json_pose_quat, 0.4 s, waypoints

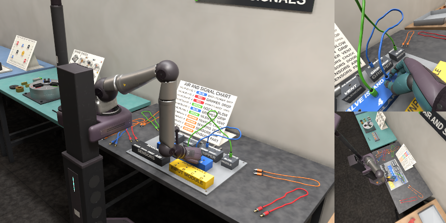R 334 -341 873, 68 41 -61, 53 -85 1, 0, tips 18 38 124, 16 61 125, 7 45 63, -10 43 56, -22 42 51. Base. Camera -830 -1183 1726, 68 61 -40, 67 -74 2
{"arm": {"position": [0.334, -0.341, 0.873], "rotation": [0.117, -0.861, -0.249, -0.427], "gripper": 0.000, "thumb": [0.018, 0.038, 0.124], "index": [0.016, 0.061, 0.125], "middle": [0.007, 0.045, 0.063], "ring": [-0.010, 0.043, 0.056], "little": [-0.022, 0.042, 0.051]}, "base": [0.000, 0.000, 0.000]}

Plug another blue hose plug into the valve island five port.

{"arm": {"position": [0.332, -0.339, 0.870], "rotation": [0.122, -0.864, -0.247, -0.421], "thumb": [0.020, 0.069, 0.107], "index": [0.022, 0.027, 0.108], "ring": [-0.011, 0.044, 0.055]}}
